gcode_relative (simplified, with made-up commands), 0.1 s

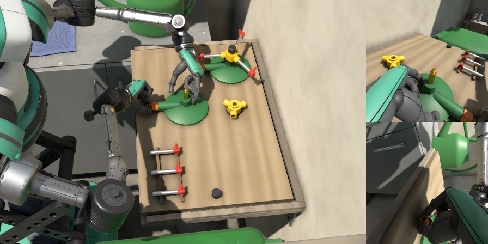R 395 145 36, 64 2 -77, -3 100 0, 2, tips 19 33 124, 19 54 125, 7 45 63, -10 43 56, -21 41 51. L 494 170 57, -43 -57 -70, -79 61 -1, 39, tips 15 -14 124, 13 -92 124, 6 -44 75, -10 -40 66, -22 -39 60. Base. Camera 436 -788 1191, 4 60 -80, 100 -6 1

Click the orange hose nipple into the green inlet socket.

T1 G91 G1 X0.0 Y0.0 Z0.0 A0.0 B0.0 C0.0 S0.0
T1 M100 (thumb) 0.0 1.9 -1.2
T1 M100 (index) 0.7 -2.2 -1.9
T2 G91 G1 X0.0 Y0.0 Z0.0 A0.0 B0.0 C0.0 S26.1
T2 M100 (index) 0.6 2.0 -0.6
